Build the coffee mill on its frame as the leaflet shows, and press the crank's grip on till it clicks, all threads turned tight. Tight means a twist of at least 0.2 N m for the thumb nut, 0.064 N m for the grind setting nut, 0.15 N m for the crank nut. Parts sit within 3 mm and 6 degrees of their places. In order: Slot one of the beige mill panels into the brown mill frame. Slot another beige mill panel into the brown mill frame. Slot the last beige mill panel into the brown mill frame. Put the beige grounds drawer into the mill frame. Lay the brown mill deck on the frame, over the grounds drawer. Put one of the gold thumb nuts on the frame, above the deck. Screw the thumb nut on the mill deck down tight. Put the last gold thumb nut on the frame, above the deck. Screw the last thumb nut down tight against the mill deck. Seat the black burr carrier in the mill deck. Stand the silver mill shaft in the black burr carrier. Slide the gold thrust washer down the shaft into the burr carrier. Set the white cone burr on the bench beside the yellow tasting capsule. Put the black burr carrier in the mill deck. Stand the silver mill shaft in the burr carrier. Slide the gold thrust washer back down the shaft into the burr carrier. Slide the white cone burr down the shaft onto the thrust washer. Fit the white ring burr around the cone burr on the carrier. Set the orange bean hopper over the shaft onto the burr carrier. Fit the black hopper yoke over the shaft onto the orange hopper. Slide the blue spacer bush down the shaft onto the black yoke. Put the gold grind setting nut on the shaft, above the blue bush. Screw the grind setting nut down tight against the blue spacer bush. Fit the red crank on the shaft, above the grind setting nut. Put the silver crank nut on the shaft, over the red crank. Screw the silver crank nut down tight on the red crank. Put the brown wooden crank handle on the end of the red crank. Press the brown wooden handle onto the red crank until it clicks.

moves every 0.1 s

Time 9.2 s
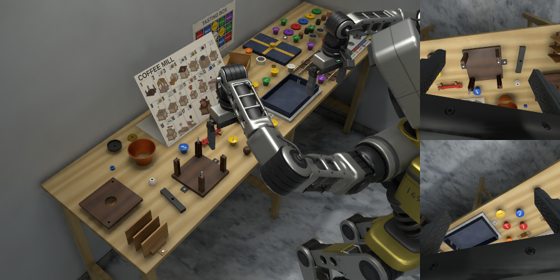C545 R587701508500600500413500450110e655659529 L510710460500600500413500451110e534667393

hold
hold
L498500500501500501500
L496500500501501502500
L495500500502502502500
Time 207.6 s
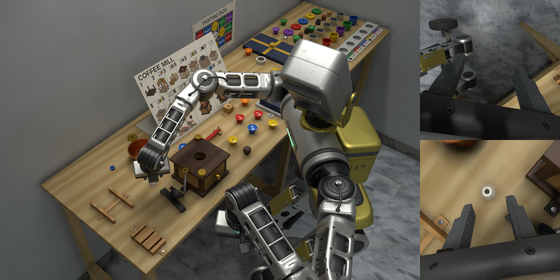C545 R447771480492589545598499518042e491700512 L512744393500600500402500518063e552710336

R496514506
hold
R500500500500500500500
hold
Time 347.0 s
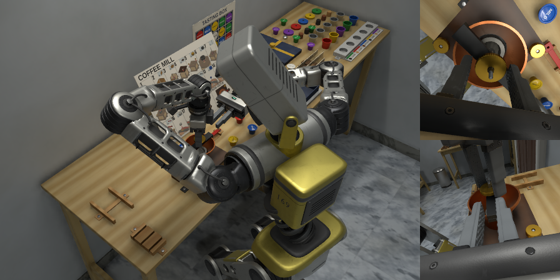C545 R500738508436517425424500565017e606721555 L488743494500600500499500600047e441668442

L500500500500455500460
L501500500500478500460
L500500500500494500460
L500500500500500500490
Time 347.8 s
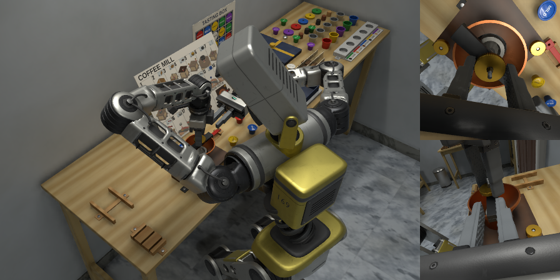C545 R500738508436517425424500565017e606721555 L488743494500600500525500597039e441668443

L500503500500558500500
L500503500500558500500
L500503500500559500500e493513502
L500503500500559500500
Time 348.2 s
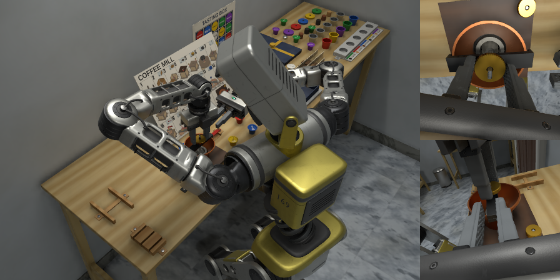C545 R500738508436517425424500565017e606721555 L488743494500600500590500544039e438674444

L500503500500558500500
L500503500500558500500
L500503500500559500500e495513502
L500503499499559500500
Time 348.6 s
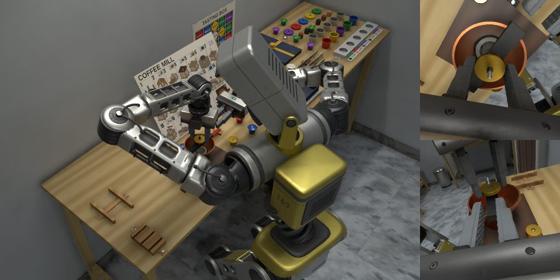C545 R500738508436518425424500565017e606721555 L488743494499600501591501459039e436680445

L500503499499558500500
L500503499499558500500e496512503
L500503499499558500500
L500503499499559500500
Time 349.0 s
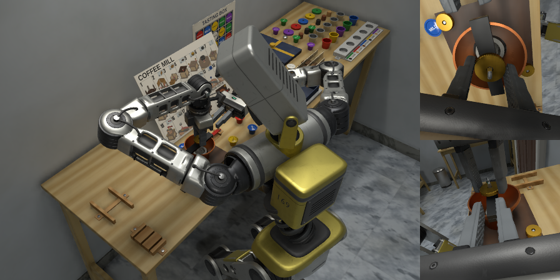C545 R500738508436517425424500565017e606721555 L488743494499600501528501404039e434685446

L500503499499559500500e497511502
L500503499499558500500
L500503499499558500500
L499503499499558500500e498510502
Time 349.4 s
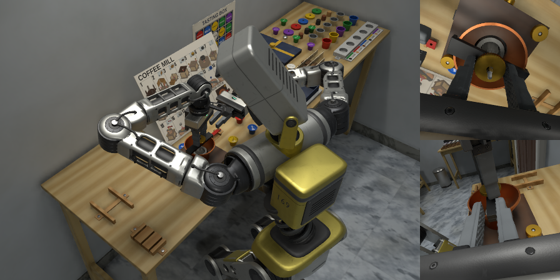C545 R500738508436517425424500565017e606721555 L488743494500600501445501416039e433689447

R500500500 L499503500499558500500
L499503500499559500500
L500503500500559501500e499509503
L500503499500558501500
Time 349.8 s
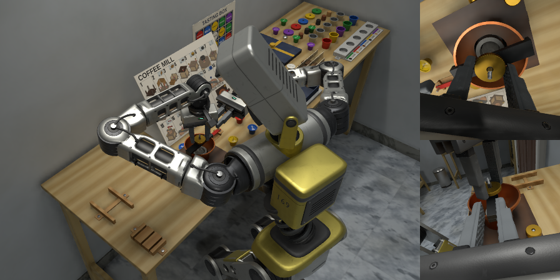C545 R500738508436517425424500565017e606721555 L488743494500600501401500488039e432693448

L500502499500558500500
L499501500499559500500e499508502
L500500500499546500500
L500500500500522500500
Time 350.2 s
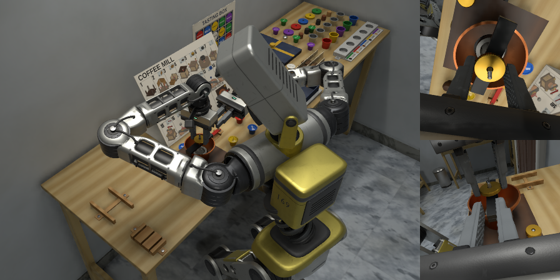C545 R500738508436517425424500565017e606721555 L488743494500600500418500557039e432696449

hold
hold
hold
L500500500500500501510
L500500500500500501508
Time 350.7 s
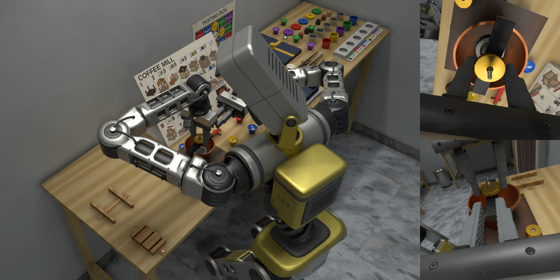C545 R500738508436517425424500565017e606721555 L488743494500600500419500558049e432696449

L500500500500500500500
hold
L500500500500492500500
L500500500500478500500
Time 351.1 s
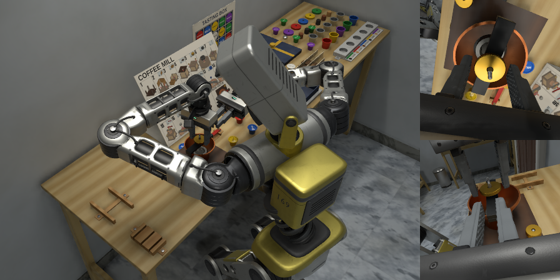C545 R500738508436517425424500565017e606721555 L488743494500600500416500554047e432696449

L500500500500476500500
hold
L500500500500497500500
hold
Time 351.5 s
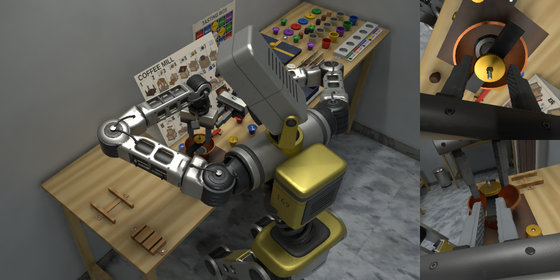C545 R500738508436517425424500565017e606721555 L488743494500600500406500535047e432695449

hold
R495500494
R490501488
R487501484
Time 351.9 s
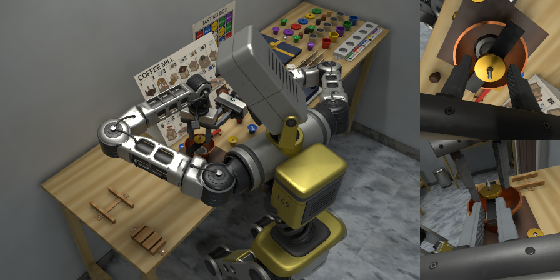C545 R497738505436517425424500565017e604722555 L488743494500600500406500535047e432695449

R486501483500499501500
R487500484
R489501486
R490500487
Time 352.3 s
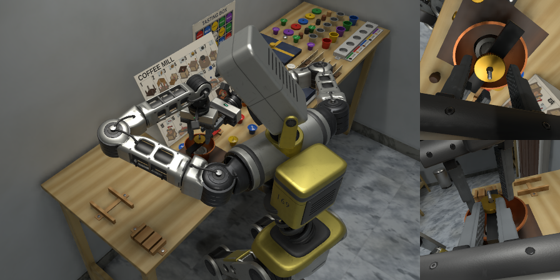C545 R492738498437517425423500564017e597723556 L488743494500600500406500535047e432695449

R490500488
R489500487
R489500485
R491499486
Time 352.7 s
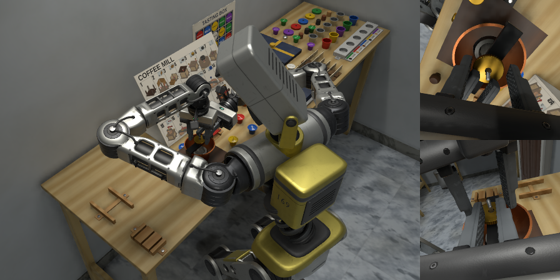C545 R488738494437517424423500564016e591723556 L488743494500600500406500535047e432695449

R497500497
hold
R500500501500501500483
R500500500
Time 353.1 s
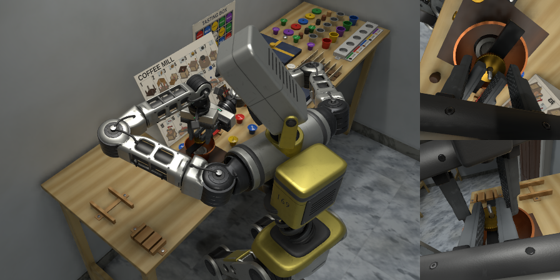C545 R487738493436517425424500565012e590723556 L488743494500600500406500535047e432695449

hold
hold
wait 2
L500500500500500500460
L500500500500500500460
